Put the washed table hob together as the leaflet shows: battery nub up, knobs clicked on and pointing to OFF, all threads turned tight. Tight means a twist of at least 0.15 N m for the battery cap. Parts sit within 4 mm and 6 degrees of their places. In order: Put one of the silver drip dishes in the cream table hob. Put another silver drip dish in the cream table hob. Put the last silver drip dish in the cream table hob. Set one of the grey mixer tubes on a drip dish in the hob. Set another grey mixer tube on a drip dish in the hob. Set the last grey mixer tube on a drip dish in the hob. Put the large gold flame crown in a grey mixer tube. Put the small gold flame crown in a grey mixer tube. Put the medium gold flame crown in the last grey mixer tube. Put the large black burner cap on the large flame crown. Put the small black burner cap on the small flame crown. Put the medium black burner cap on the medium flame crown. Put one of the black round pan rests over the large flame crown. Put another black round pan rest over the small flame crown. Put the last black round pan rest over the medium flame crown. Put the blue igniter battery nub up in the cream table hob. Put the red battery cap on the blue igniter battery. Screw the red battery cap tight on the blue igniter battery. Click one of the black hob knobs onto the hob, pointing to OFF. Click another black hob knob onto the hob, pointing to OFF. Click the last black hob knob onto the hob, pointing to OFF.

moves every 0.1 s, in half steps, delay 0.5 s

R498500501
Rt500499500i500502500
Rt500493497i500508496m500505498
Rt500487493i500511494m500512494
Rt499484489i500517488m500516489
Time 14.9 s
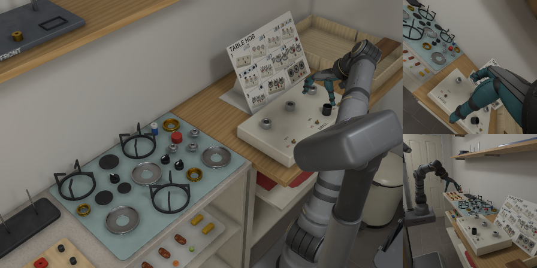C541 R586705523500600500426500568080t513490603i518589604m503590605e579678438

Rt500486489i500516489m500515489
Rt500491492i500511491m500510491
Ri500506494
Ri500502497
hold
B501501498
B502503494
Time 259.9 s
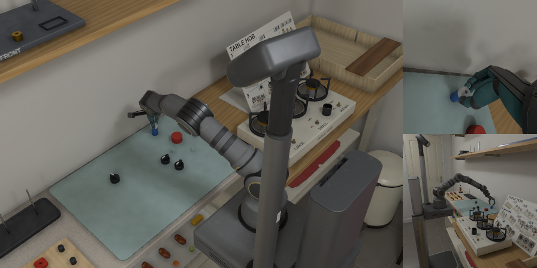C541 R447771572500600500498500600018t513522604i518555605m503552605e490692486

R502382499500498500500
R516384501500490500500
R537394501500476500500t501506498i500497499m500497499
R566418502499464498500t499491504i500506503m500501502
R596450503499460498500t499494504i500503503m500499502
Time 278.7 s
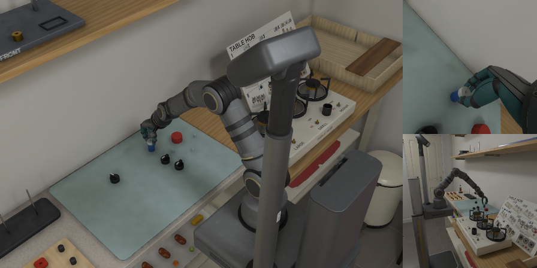C541 R446771549500600500427500569021t513521605i518555606m504553606e509675489

R500444500
R500414500t502513496i500490497
R500392500t502514496m500495498
R501380502t502516495i499489496
R517382503t502517495i499488496m500495498
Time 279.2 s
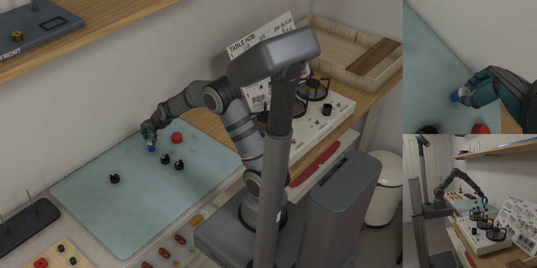C541 R446770549500600500427500569019t512523605i518555606m504554605e509675489

R542394503499502498500
R572420504
R594454504500504500500
R598480504
R587494503
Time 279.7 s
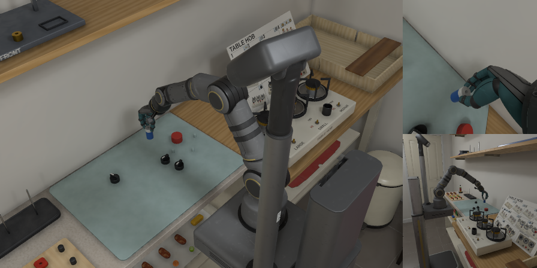C541 R446749549500600500427500569018t512523605i518554605m503553605e515668480

R560498503499502498500
R532500502
hold
hold
hold
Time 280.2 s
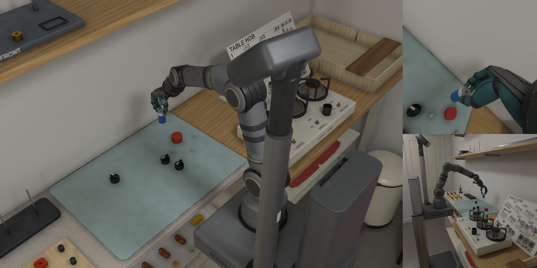C541 R463736550500600500429500570018t512523605i519554605m503553605e527662473

R499500503
B498497500
B494491500
B490485500
B486479500
B482473500
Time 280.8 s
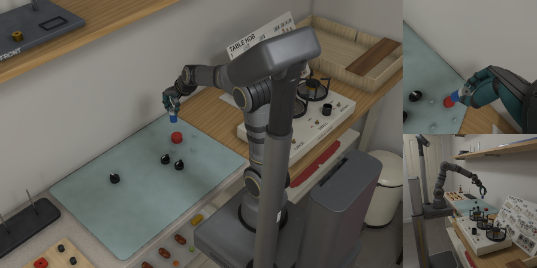C541 R469736550501600500429500571018t512523605i519554605m503553605e529661472

B478467500
B475462501
B471457501
Rt503517495 B468453500
B466449500
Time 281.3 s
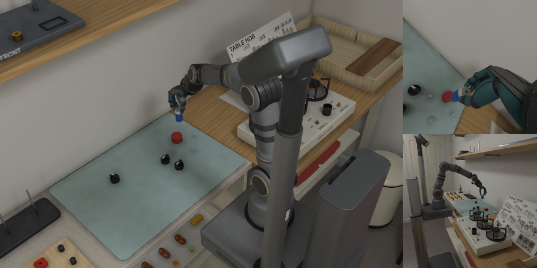C541 R475736551501600500429501571018t512523605i519554605m503553605e535661474

R503498501 B464446500
B462443500
B460441501
B460440501
B459439500
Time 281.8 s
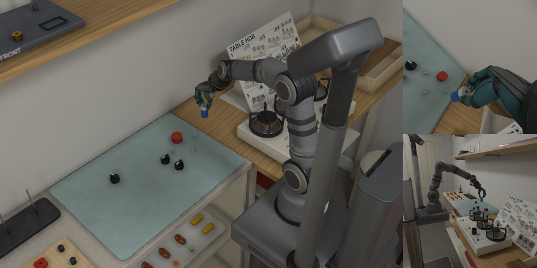C541 R500736557501600500429501571018t512523605i519554605m503553605e560661479

B459439500
B460440501
B461441501
B462443500
B463445500
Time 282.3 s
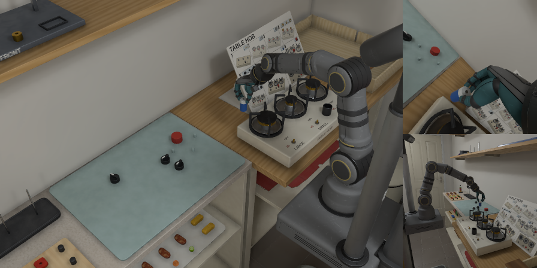C541 R536736565501600500429500570018t513523605i519554606m503553605e595661487

B466449500
B468453500
B471457500
B474461501
B478467501
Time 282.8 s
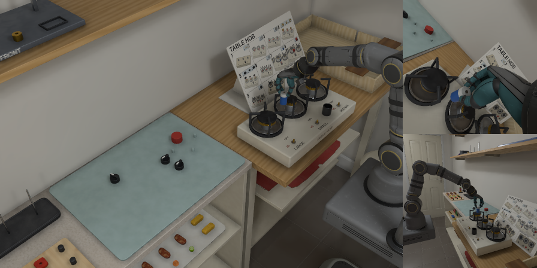C541 R573736573501600500429500570018t513523605i519554606m503553605e633661496

B482473500
B486479500
B490484500
B494490500
hold
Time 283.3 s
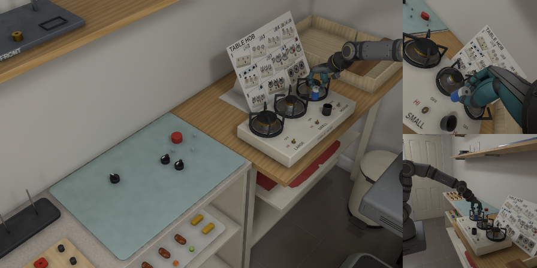C541 R604736580501600500429500570018t513523605i519554606m503553605e665661503

hold
R501522493498502501500
R507542487496502502500
R509550487
R505542493496500502500
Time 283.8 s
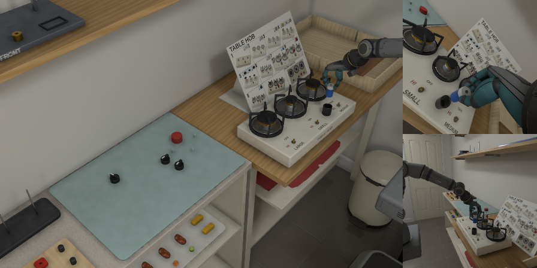C541 R614736583500600500429500570018t513523605i519554606m503553605e674661505

R501528502
R498520505
R498514510
R500512509
R499510507
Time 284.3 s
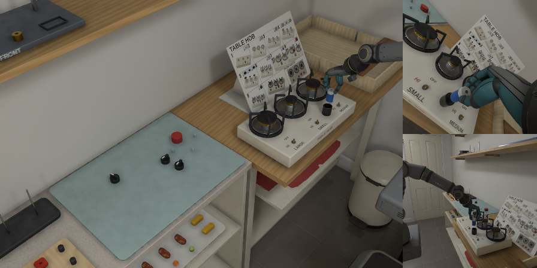C541 R615743581500600499429501571018t513523605i519554606m503553605e673661506

R500508504t504517495i498487496
R499506503
R501506502
hold
hold
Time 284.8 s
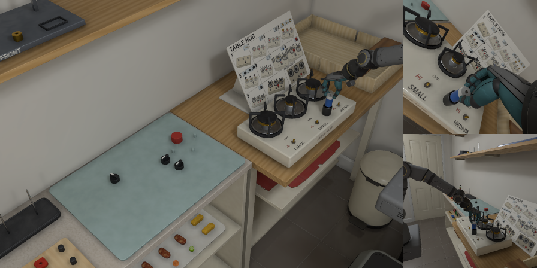C541 R614747582499600498429501571018t513523605i519554606m503553605e672662509

Rt500517495i500487496m501497499
hold
hold
hold
hold
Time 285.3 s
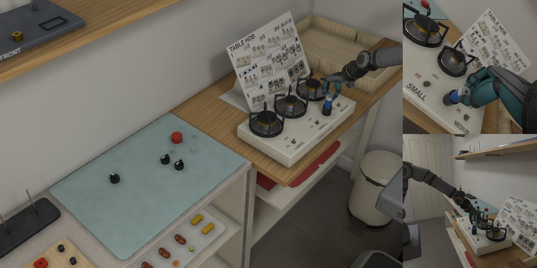C541 R614749582499600498429501571018t515523605i517554606m503552605e672663510

hold
hold
R501510502
R503520501
R503528501
